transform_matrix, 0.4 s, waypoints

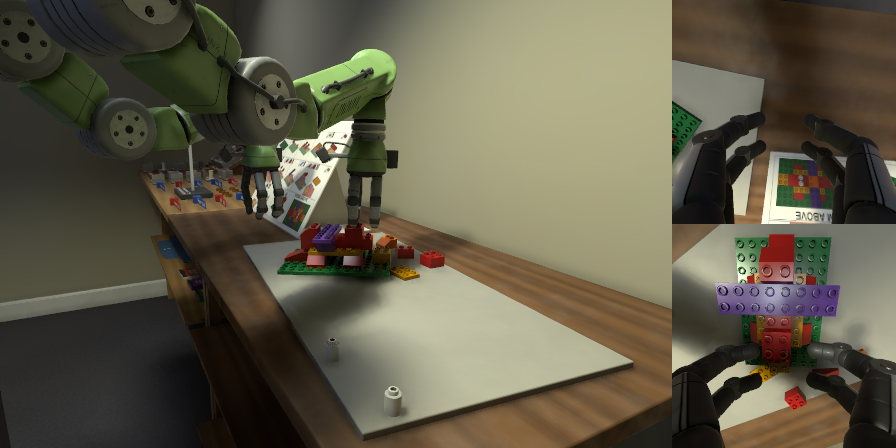R 515 102 834, -4 -3 -100, 48 88 -5, 47, tips 18 -32 131, 18 31 131, -18 31 130, -18 -32 131. L 388 356 824, 0 0 -100, -15 99 0, 42, tips 18 29 146, 18 -29 147, -18 -29 147, -18 29 147. Base. Camera 174 -596 1018, 37 90 -23, 93 -38 0
right matrix: -0.879 0.476 -0.045 0.515 0.477 0.878 -0.035 0.102 0.023 -0.052 -0.998 0.834; gripper: 0.047; thumb: 0.018 -0.032 0.131; index: 0.018 0.031 0.131; middle: -0.018 0.031 0.130; ring: -0.018 -0.032 0.131
left matrix: -0.988 -0.151 -0.004 0.388 -0.151 0.989 -0.001 0.356 0.004 0.000 -1.000 0.824; gripper: 0.042; thumb: 0.018 0.029 0.146; index: 0.018 -0.029 0.147; middle: -0.018 -0.029 0.147; ring: -0.018 0.029 0.147
base: 0.000 0.000 0.000

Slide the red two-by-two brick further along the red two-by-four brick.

right matrix: -0.874 0.485 -0.039 0.516 0.487 0.873 -0.039 0.101 0.015 -0.053 -0.998 0.812; gripper: 0.032; thumb: 0.018 -0.023 0.128; index: 0.018 0.018 0.127; middle: -0.018 0.019 0.126; ring: -0.018 -0.019 0.127
left matrix: -0.988 -0.151 -0.003 0.387 -0.151 0.988 -0.002 0.356 0.004 -0.001 -1.000 0.824; index: 0.018 -0.029 0.146
